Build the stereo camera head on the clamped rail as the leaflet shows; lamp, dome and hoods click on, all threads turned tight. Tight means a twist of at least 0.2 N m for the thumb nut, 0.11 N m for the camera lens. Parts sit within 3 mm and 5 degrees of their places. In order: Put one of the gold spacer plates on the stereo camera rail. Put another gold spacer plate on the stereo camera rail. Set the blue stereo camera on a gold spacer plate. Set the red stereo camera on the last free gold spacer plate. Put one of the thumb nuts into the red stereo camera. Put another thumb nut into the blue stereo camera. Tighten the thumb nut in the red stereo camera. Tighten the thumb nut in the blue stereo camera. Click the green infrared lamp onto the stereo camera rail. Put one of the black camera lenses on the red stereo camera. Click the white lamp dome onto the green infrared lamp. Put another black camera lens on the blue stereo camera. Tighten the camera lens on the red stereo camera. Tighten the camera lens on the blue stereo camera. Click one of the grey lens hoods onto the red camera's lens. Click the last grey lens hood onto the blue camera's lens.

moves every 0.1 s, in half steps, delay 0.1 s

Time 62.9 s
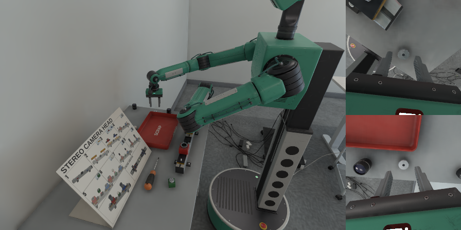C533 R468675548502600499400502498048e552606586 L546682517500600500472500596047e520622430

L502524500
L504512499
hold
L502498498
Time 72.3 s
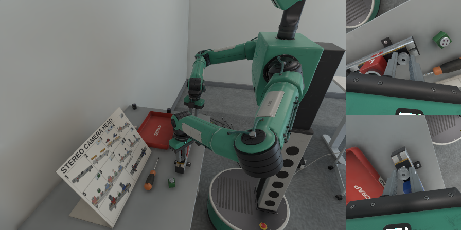C533 R530664498501600499587498451024e552602589 L509669417500600500425500434024e554586341

hold
R504506499502500500500 L500498502500500502510
R504512497504500499500 L500498502500492502509
R504514499 L502498502500454500500
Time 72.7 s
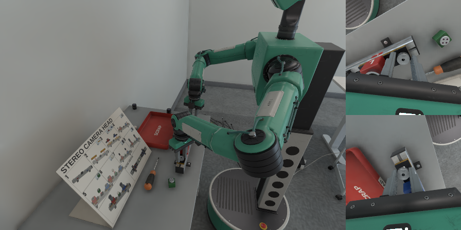C533 R530666498502600500587499450024e551602588 L509669417500600500424500435034e554586341

R504510499502500500500 L502496502500412500500
R502510502 L502496502500390500500
R502510502 L502498502500386502500e498500500
R502510502 L502498502500388502500
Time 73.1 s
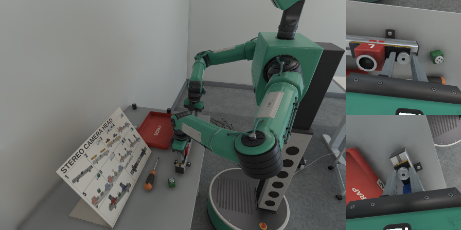C533 R530668498502600502587499450024e551603587 L509669417500600500478500402033e554587341

R502506502 L502498502500396500500
R502502502 L504498501500434500500
hold
hold
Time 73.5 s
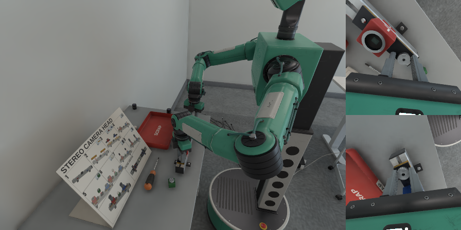C533 R530669498502600502587499450024e551604587 L509669417500600500537500407033e554588341

hold
R502502500500546500500 L502498502500454500500
R502502500500592502500 L502498500502408500500
R502502500501610504500 L502498502502390500500
